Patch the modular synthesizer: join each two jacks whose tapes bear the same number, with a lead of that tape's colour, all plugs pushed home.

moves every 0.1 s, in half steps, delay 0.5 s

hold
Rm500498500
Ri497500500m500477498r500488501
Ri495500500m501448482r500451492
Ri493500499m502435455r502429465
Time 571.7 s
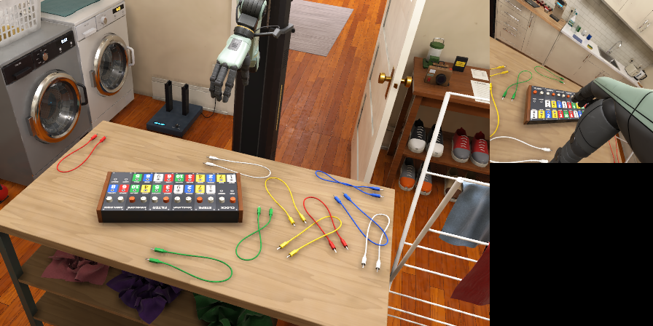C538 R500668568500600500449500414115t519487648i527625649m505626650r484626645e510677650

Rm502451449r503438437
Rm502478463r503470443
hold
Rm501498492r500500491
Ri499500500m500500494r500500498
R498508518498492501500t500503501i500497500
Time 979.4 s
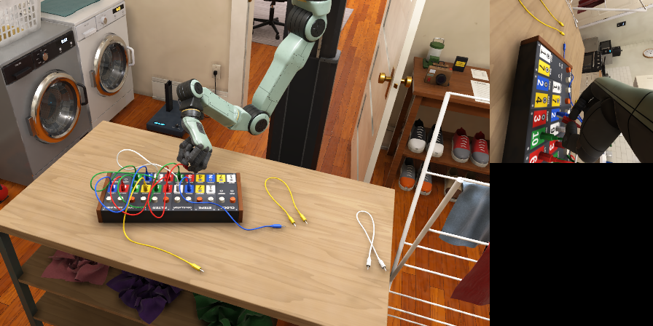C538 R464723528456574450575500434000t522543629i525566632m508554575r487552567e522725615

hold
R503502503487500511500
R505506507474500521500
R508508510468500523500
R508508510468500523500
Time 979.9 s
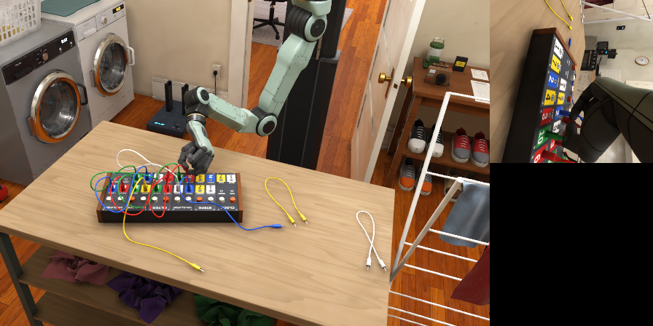C538 R464726529449564443575500434000t522543629i525566632m508554575r487552567e528730621

R508510510468500523500
R506510509470500523500
R502510506482500514500
R501510502
R500510500
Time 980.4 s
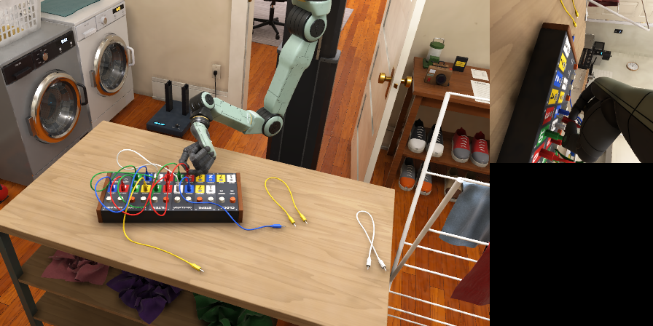C538 R464726530442548434575499434000t522543629i525566632m508554575r487552567e537734628

R502510499
R502508499
R500508500
R500506500500500500500
hold
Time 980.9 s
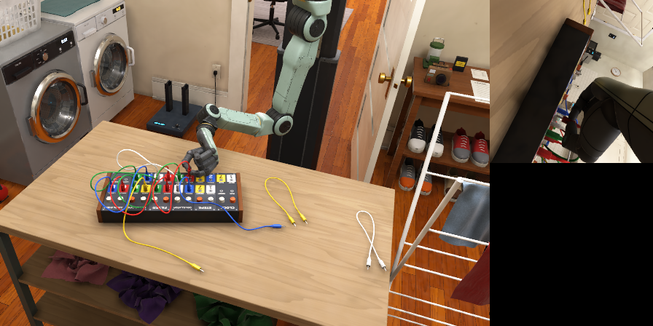C538 R465727531437525426575496434000t522543629i525566632m508554575r487552567e547737635

hold
hold
hold
hold
R501504502t504522488i505477481
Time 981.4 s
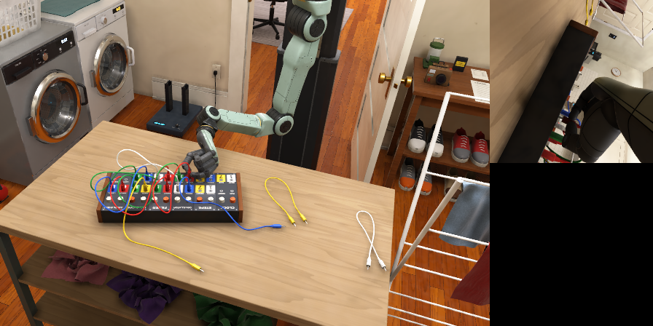C538 R465729531437525426575496434000t522543629i525566632m508554575r487552567e547737635

R501508502t504524487i506476480
R500514500i506475479
R500516500
R501520502
R500526500
R498526501
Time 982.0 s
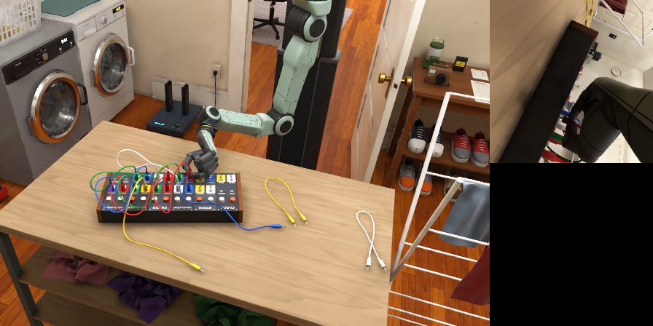C538 R465730531437525426575496434000t522543629i525566632m508554575r487552567e547737635

R498522501
Rt506524485i506476482
hold
R501522502
hold
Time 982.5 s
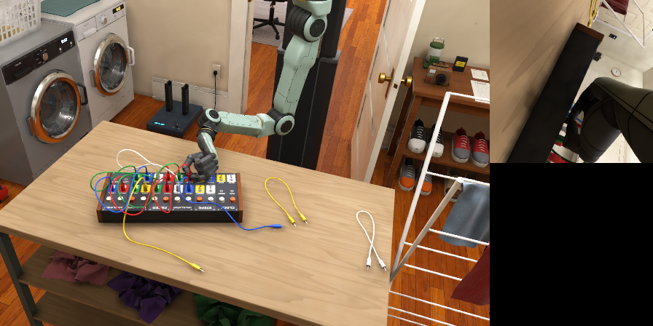C538 R465732531437524426575496434000t520543629i525566632m508554575r487552567e548737635

hold
R500510500502500499500t503513493i503487492
R500502500501500502500t501500500i500499500
R500500500t499499500i499501500
Rt499499500i498501500
R498500501500500500500t500499500i499501500
Rt500499500i499501500
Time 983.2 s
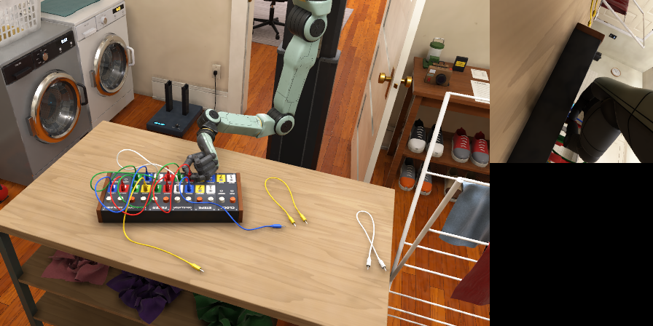C538 R465732531437524426575496434000t520544629i524566632m508554575r487552567e548737635

Rt501495499i499505499m500500501r500500501
Rt501492500i498511498m500499506r500498505
Rt501490501i498513498m500498509r500497508
Rt501495500i499507499m500499510r500497508
Rt501499500i500501500m500500507r500499507
Rt501498499i500501500m500501505
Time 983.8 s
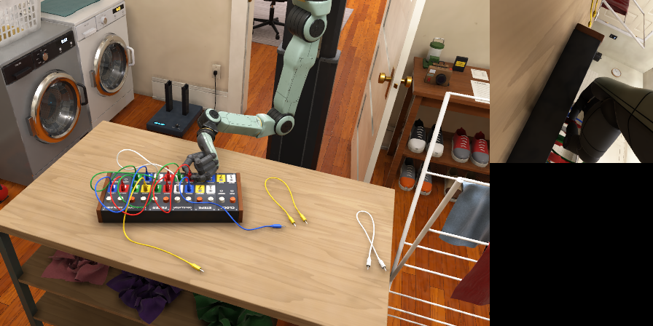C538 R466732531437524426575497434000t520542629i524568632m508554575r487552567e548737636

Rt501494500i500505500r500500503
Rt500490502i499509500m500500502
Rt499489505i498511503
Rt495489510i497510508
Rt496489514i498509513
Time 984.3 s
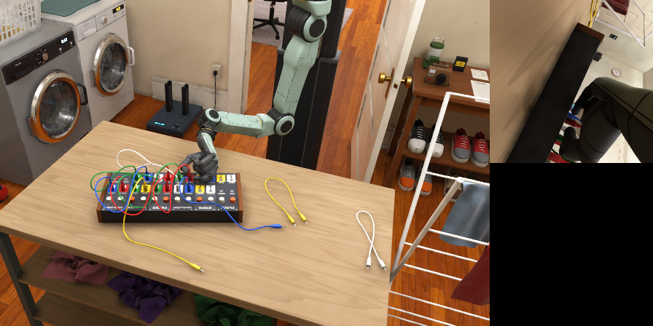C538 R465732531437524426575497434014t521533629i523580630m508552585r487549575e548737636

Rt497495510i499504510
Ri499504506
Rt499500501
Rt501499500
Rt502498500
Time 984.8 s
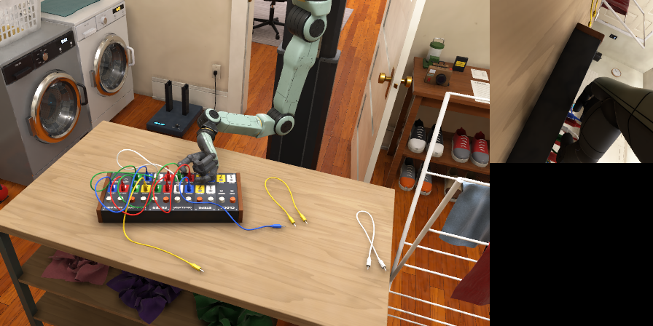C538 R465732531437524426575497434032t521521634i521592634m508552589r487548579e548737636

R503496503
R516478518
R531458531
R553436524502500495500
R568424510506500489500
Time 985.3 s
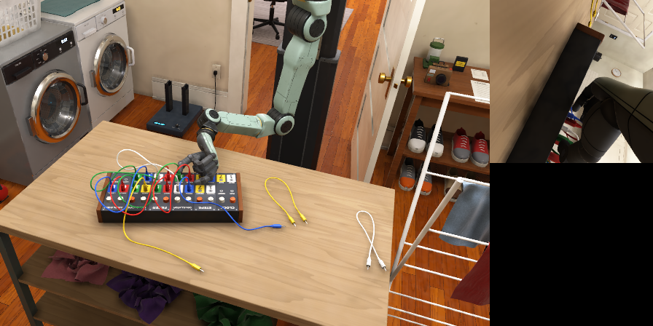C538 R465732531437524426575497434041t517515644i519599645m508552589r487548579e548737636

R578442491513502478500
R582464474518506469500
R580474468518512465500
R573482473515516462500
R568486475514520460500
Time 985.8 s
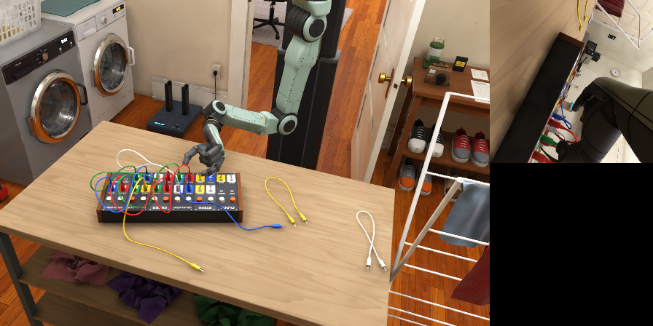C538 R472723536437525427575496434043t520513644i519599645m508552589r487548579e552738638

R561490476514524460500
R558494477512528459500
R556498478508530460500
R550500480507530463500
R539502485505526468500
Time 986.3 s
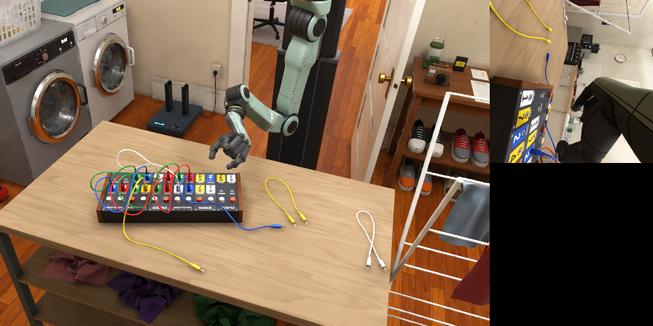C538 R492714531441550436568488428043t520513644i519599645m508552589r487548579e552737634

R524500490503518480500
R513500495502510488500
R506500498
hold
hold
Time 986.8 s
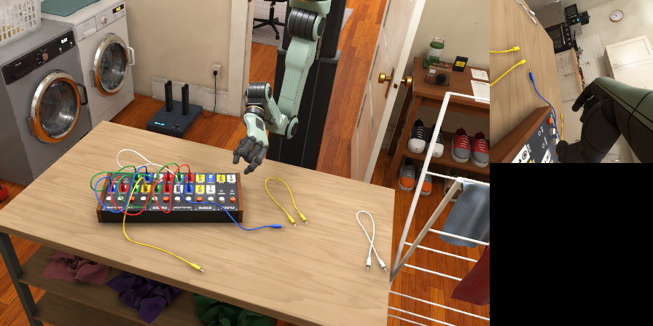C538 R510714526453578459537475410043t520513644i519599645m508552589r487548579e552736626

R508502499500506494500t500501498i501498498
R517504495499512487500t501506491i501495492
R526504490501520480500t502509486i502492487
R535506486502528473500t502510487i502491488
R545508482503538469500t501510493i502491494
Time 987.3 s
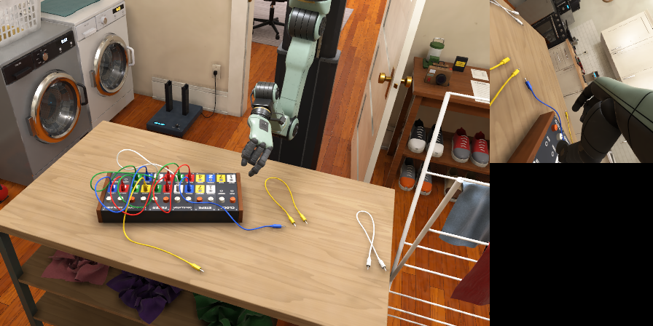C538 R514714525458583465525473407043t520513644i519599645m508552589r487548579e552736624

R550512480501544465500t501510498i502490498
R555516481501548463500i501495500
R555518481499550466500i501495500
R558522479498552468500t500501500i500497500
R564530477497554471500
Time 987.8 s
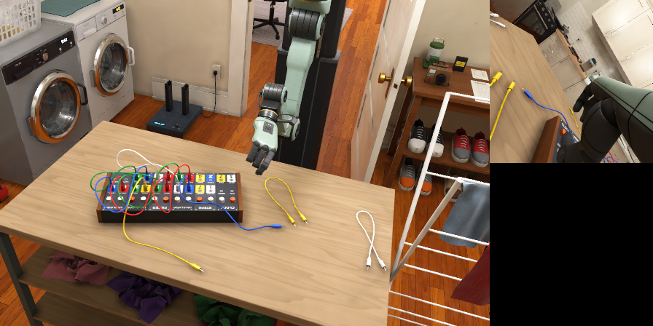C538 R521716523467590473502472404027t522524630i522588631m508552589r487548579e554736622

R574538475497554475500t500501500
R581546472496554480500t500500499i500497499
R576556474499544487500t500504498i501494498m500500497r500500498
R561564480502530493500t500500499i500500499m500500501r500500501
R534562489501516497500t500501500i500502500m500500501r500500501
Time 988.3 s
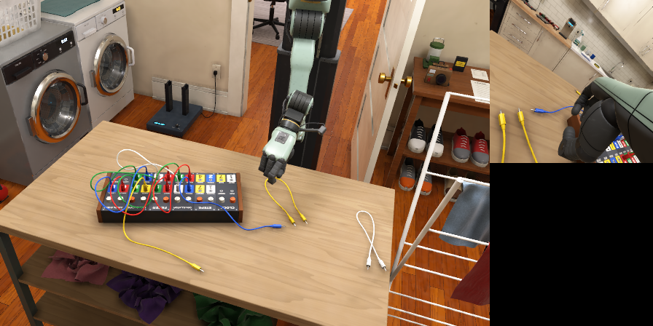C538 R535721518486597482455478413015t522533629i523580631m508552589r487548579e559734615

R512552497i499504501
R501530502t500500501
hold
hold
hold
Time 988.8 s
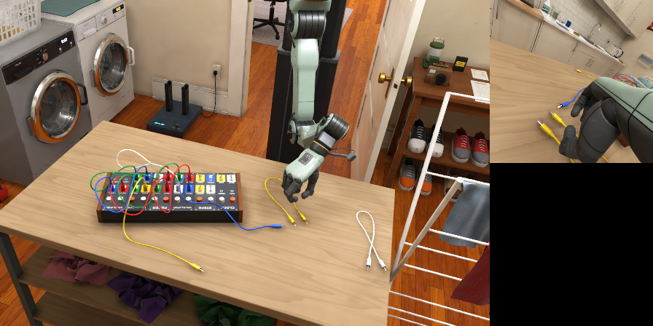C538 R555735511494599485420486442010t522535628i524575629m508552588r487548578e569733610

R506516487501496497500
R511532474501492497500
R512532476
R509524486
R506518493
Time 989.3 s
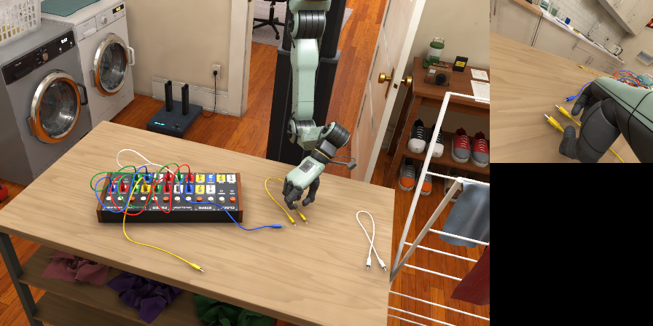C538 R557742511494599485419487444012t522534629i523579630m508552590r487548580e569733613

R503516497
R500512500
R500506500
hold
hold
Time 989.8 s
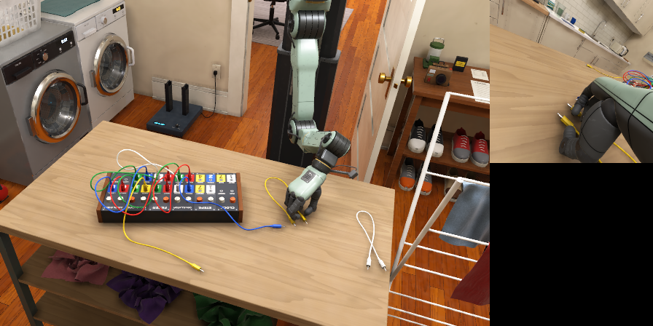C538 R560749506496599486420488441012t522534629i523579630m508552590r487548580e569733612

Rt500503500i500497500
Rt500505500i500495500
hold
Ri500496500
Ri500496500
R499504503i500496500
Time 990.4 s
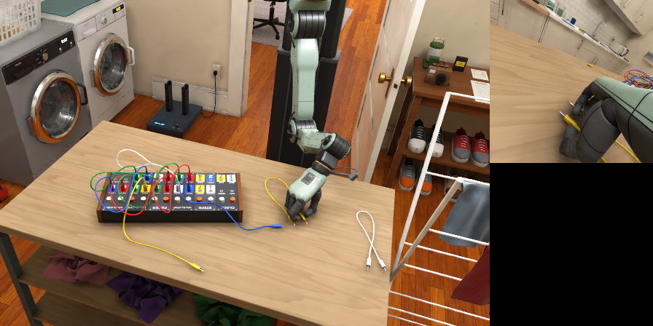C538 R560750506496599485420488441012t522535628i523579630m508552590r487548580e569733613

Rt500501500i500496501
Rt500503500i500496500
Rt500503500i500496500
Rt500504500i500495500
R500504500t500499500i500501500
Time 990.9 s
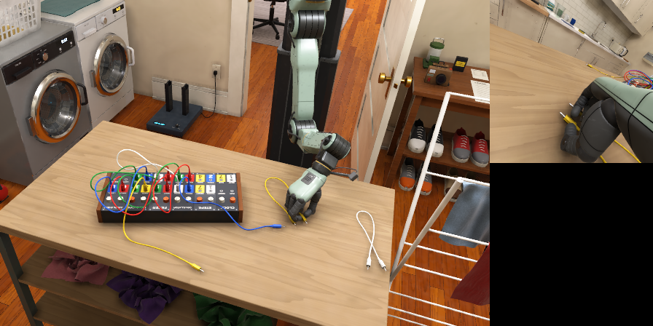C538 R560750506495599485421487441004t522540628i524574630m508552590r487548580e569733613

Rt501503498i501498498m500500498r500500498
Rm500500497r500500497
Rt501504498i501496499m500500497
Rm500500497r500500498
Rt500504499r500501498
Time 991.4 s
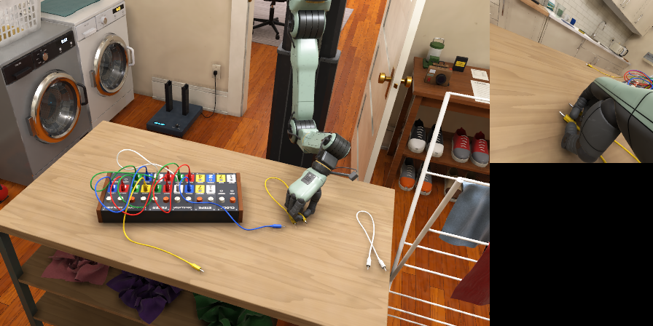C538 R560750506495599485421487441000t522542629i524568630m508552590r487548580e569733613

Rt500505499i500496499m500500498r500501498
Rt500505498i500495498m500500498r500501498
Rt501506498i501494498m500500498r500500498
R500488500t501507497i501493497
R500464500496500500500
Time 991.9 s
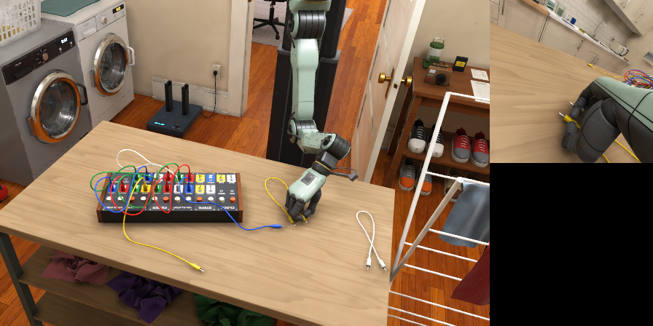C538 R560750506496599485420488441000t522542628i525568630m508552586r487548577e569733613

R498432501489500500500t501509496i501492496
R495404504486500501500m500500499r500500499
R490386506483500500500t502510496i502491495m500500497r500501498
R485378506478500500500i502490494r500501497
R481374505475500501500t502511495m500501497
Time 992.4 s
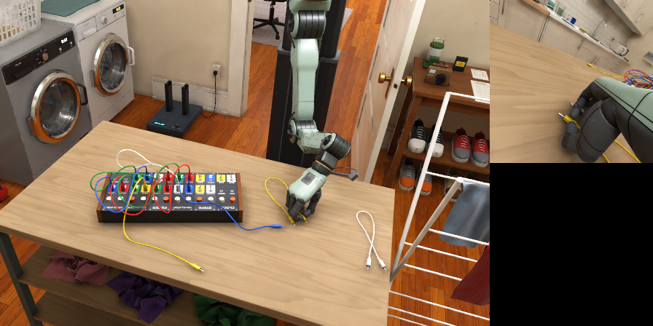C538 R560750506496599486420488441000t522543628i525567631m508553583r487549574e569733613

R477374507471502503500i502489494
R475376508469502504500t501512494
R477374507469500504500t502512494i503488493m500500501r500500501
R481374507469500504500t502513494
R483376507469502504500t502513493i502487492
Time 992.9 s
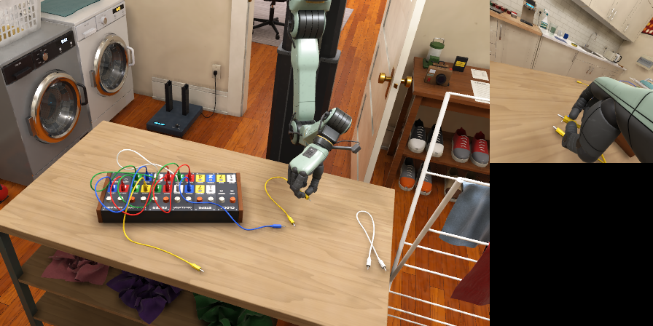C538 R558723507496595471420479443000t522543629i525568631m508553581r487550572e570732608

R485376506470502505500t502513493i500486492
R491376504472500507500
R494374502474500506500t502515492i502485491
R496376501476500505500i503485490m500500499r500500499
R499384503480500504500i503484490
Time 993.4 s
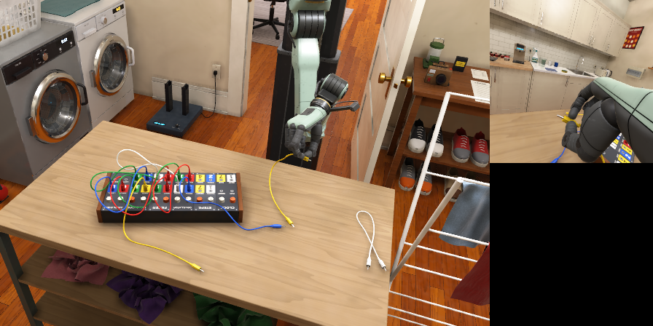C538 R552687508493583445421462452000t523544629i527567631m508553580r487550571e570728599

R501398502484500504500t503516491
R499418498490496502500t503517490i503483489
R494438491496486501500
R487448484499478503500t503518490i503482488m500500499
R482452475500474504500r500500499
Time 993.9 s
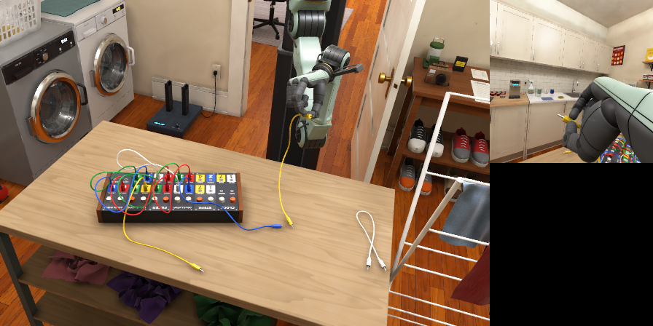C538 R549655508489568427423448463000t522544629i525568631m508553580r487550572e573717582

R478456466502470506500t503519489i503481487
R472460457504466509500m500500499
R469466448505462513500t503520488
R464470441508462516500i504480486r500501499
R460476436512462519500
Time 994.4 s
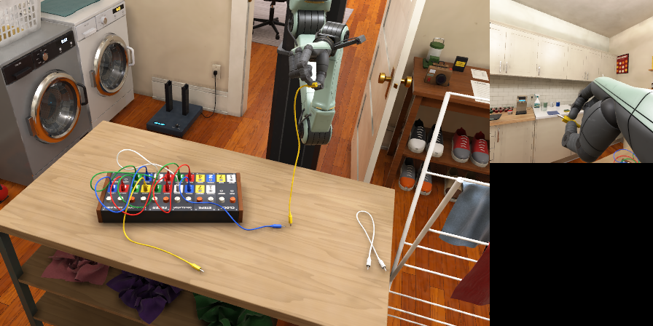C538 R548630506495560420428443462000t523544629i526567631m508553579r487550571e570701566

R460484432516462524500t503521487i504479485
R461490429520462524500
R462496431522464523500
R464504437522468523500t503523487i504478484m500500499
R468510442521470522500
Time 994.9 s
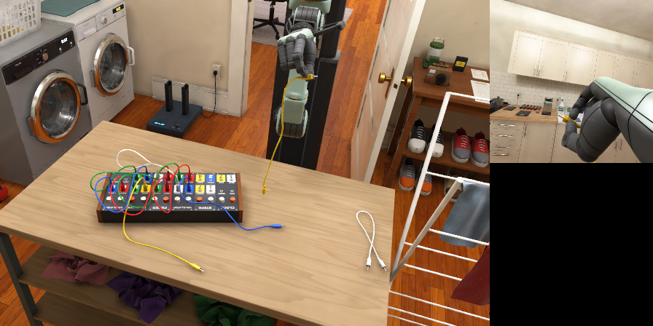C538 R542620493512565425450439439000t523544629i525567631m508553578r487550570e546689558

R472514445523472519500t504523486i505477483m500501498r500500499
R476518449523472519500
R478522455523474519500
R479526459522474517500
R483532464521474515500
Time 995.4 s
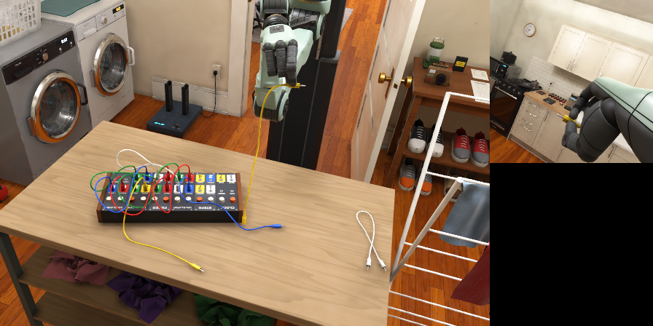C538 R531618476518582446489447416000t523544629i525567631m508553578r487551569e528671554

R486536469519476516500
R491540478516478513500
R494548485513480512500
R489566494508486510500
R482586503503490507500
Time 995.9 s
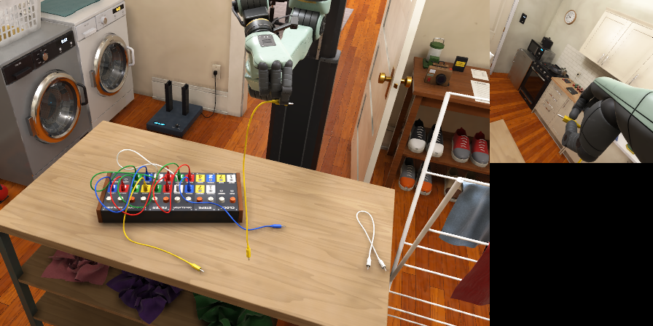C538 R525623464513594470520468408000t523544628i524567631m508554576r487551568e524651551

R466600511498492507500t503522487r499501499
R451604517499490509500t503518490i505481486m500500498r499501498
R439600526500488511500t502514493i503484489m500501497r500501497
R435592537500488511500t502510495i503488492m500500498r500501498
R434584552501486513500r501500500
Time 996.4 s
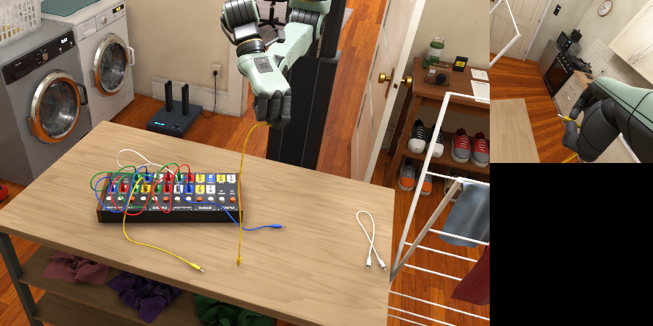C538 R521636459506599486541485410000t523544628i524567631m508554576r487551568e524643550

R437580564499484513500m500499501r500500501
R440574571499484513500t501511495i500486491m500500502
R447566573501486513500t502514493i501484489r500500501
R467540547501492508500t502517491i501482487m500500501
Rt503519489i503480485
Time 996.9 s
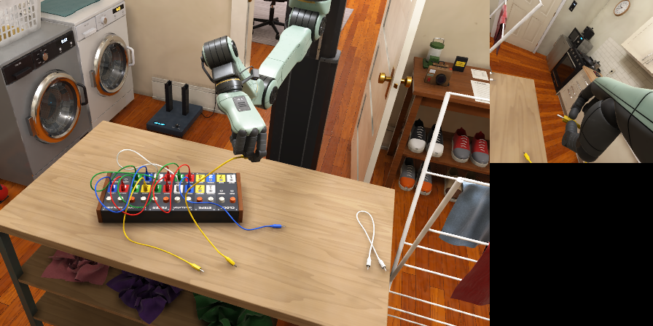C538 R509661464499599485550488415000t523544628i526567631m508555574r486552566e518664557

Rt503522487i505478484
R504498499t503518490i504481487
Rt502514493i503485490m500501498r500500499
Rt501510495i502488492m500500499
Rt502511495
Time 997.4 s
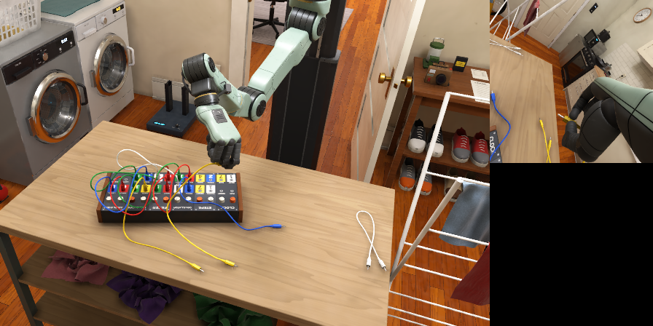C538 R492681482489598483563493422000t523544629i524567631m508554575r486552567e512681568

Rm500499501r500500501
hold
hold
R478530532500492504500
R459562564497486510500
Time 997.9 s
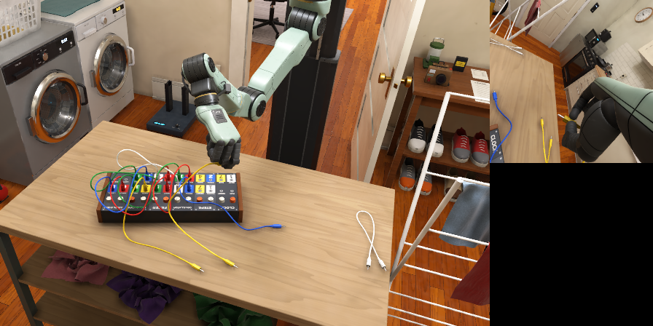C538 R492681482489598483563494422000t523544629i524567631m508555574r487552566e512680568

R450582576496486512500t502514493i503485490
R451586573498486512500t503516491i504483488m500500501
R457592566499488509500t503519490i504481487
R462594562497490510500t503518490
R469586557489492515500t502516492i503484489m500500499
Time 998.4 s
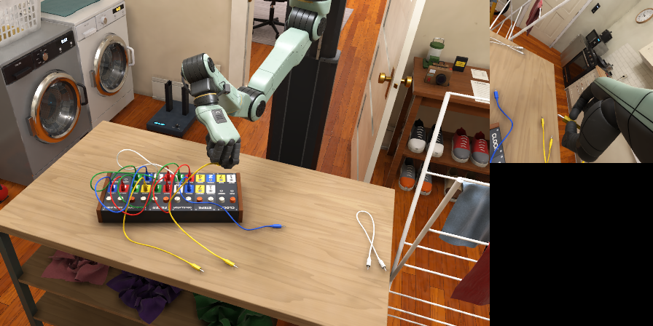C538 R491684485488598483565495424000t522543629i524567631m508554575r487552567e511682569

R477572550480496521500t502512494i503487491
R489556543470498527500t502515492i503484489
R499542535464500534500t502518490i502481486
R502534527466500533500t503521488i499479485m500500501
R502532521470500527500t505524486i503477483
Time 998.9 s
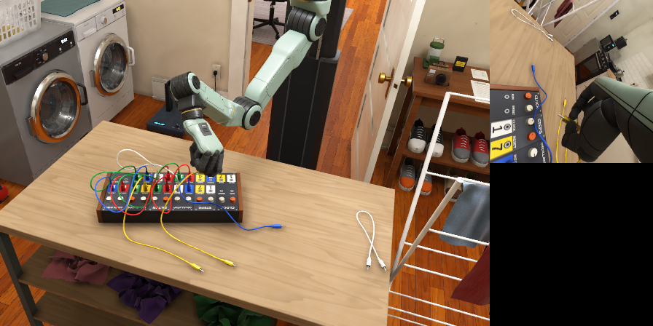C538 R478708504480596478574499432000t523543629i525567631m508554576r487552567e510701586

R501526514476500520500t505521488i503480485
R500520511482500516500t505519489i503481486
R500510506491500510500t505516492i503484489m500501499r500500499
R501504502t504511494i502488492
hold
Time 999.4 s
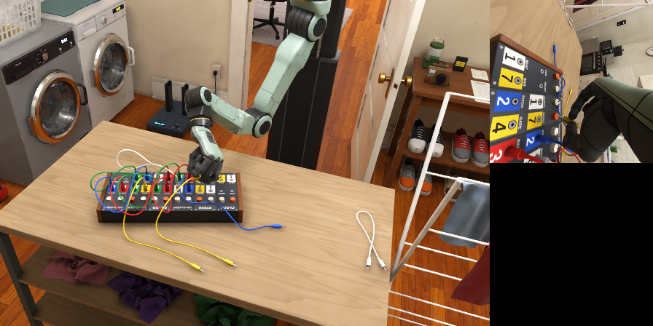C538 R474722513458578453575500434000t521543629i526567631m508554575r487552567e523723607

hold
hold
R501502502487500510500
R502506506471500520500
R506508509466502524500t502513494i501487491m500499501r500499501
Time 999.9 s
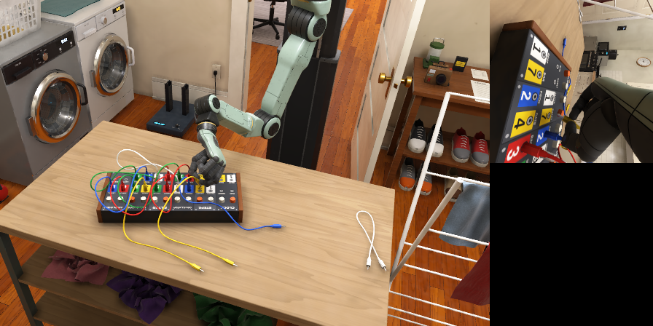C538 R474725516449564443575501434000t523543629i525567631m508555575r487552566e532729616

R505506507466502524500t502515492i501484489
R505510507466500524500t502518490i500482487
R503512507470500523500t504520488i497481486
R500512506482500514500t505523487i502478484
R499510503t504522487i504479485
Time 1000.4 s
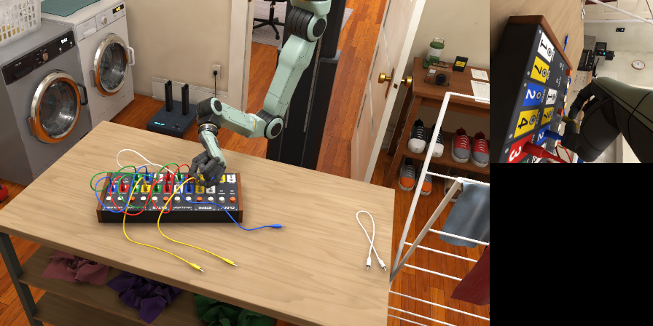C538 R474726516445555437575499434000t524543629i527567631m508555575r487552566e536732620

R500508500498500501500t503518490i504483488m500501498r500501499
R502510499t502513493i503486490r499501498
R502510499t501511495i502488492r500501499
R500508500m500500501
Rt502514493i503486491r500500501
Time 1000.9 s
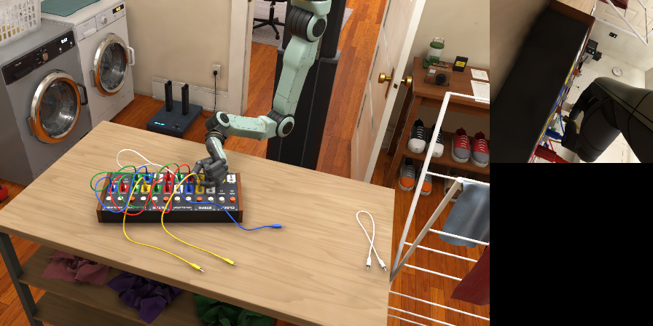C538 R474727517437525427575496434000t523543629i525567631m508554576r487551567e548737631

Rt503516491i504484489
Rt503519490i504481487
Rt504521488i505479485
Rt504523486i505478483
Rt504524485i505477482
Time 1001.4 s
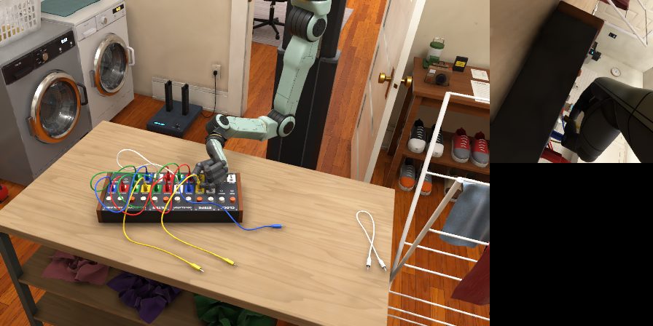C538 R474729517437524426575496434000t523543629i524567631m508555574r486552566e548737632

hold
hold
hold
hold
hold
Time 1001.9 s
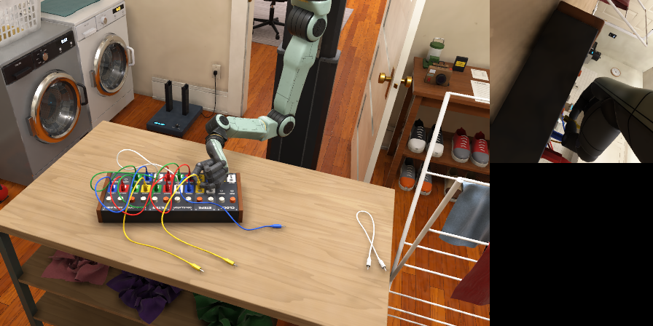C538 R474729517437524426575496434000t523544629i525567631m508555575r486552567e548737632

R500502500
R501496502
R500488500
R500482500t504522487i505477483
R500486500t503518490i504481486m500500499
Rt502514493i503484489m500500498r500501499
Rt501510495i502488492r500500499
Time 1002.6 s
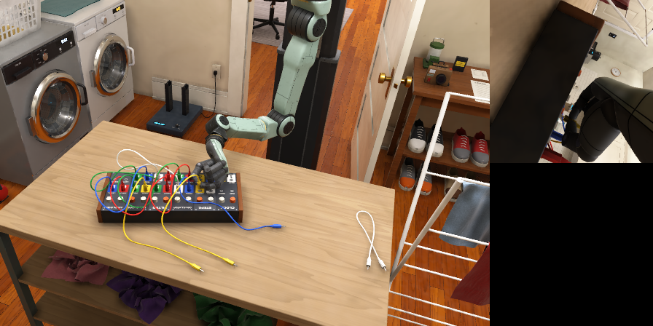C538 R474729517437524426575496434000t523544629i525567631m508555575r486552567e548737632

Rm500499500
Rm500500501r500499501
hold
hold
hold
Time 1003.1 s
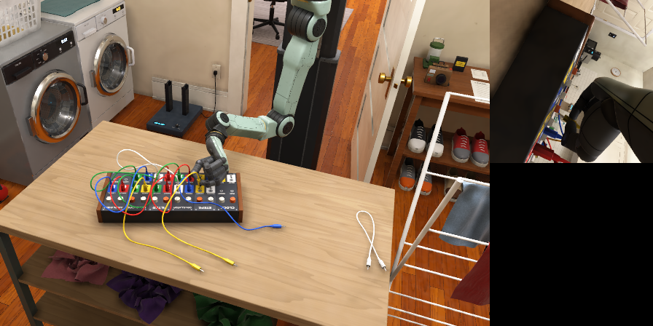C538 R474726517437524426575496434000t524544629i525567631m508555574r486553566e548737631

hold
hold
hold
hold
hold
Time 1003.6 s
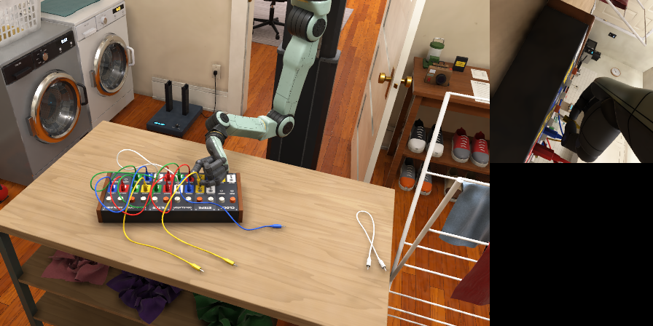C538 R474726517437524426575496434000t523543629i524567631m508555574r486552567e548737631

hold
hold
R501504502502500506500
R501510504504500509500
R501510502
R498510501
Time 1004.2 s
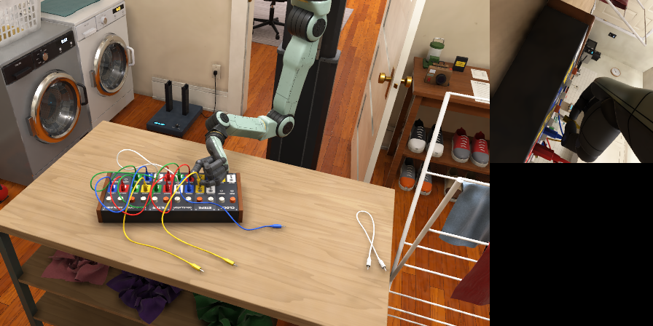C538 R474726517437524426575496434000t523543629i525567631m508555575r486552567e548737631

R498510501
R501510502
R500508500
R500508500
hold
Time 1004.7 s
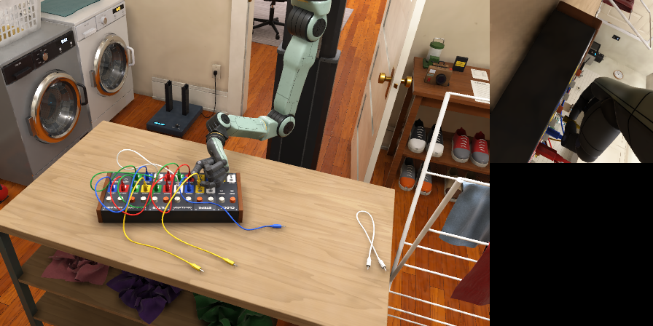C538 R474727517436523427575500434000t523543629i525567631m508555575r486552567e548737632

Rt501512494i503487491m500499501
Rt501515493i503484490
Rt501517491i504482488
Rt502521489i505479485
R502504499t503523487i505477482
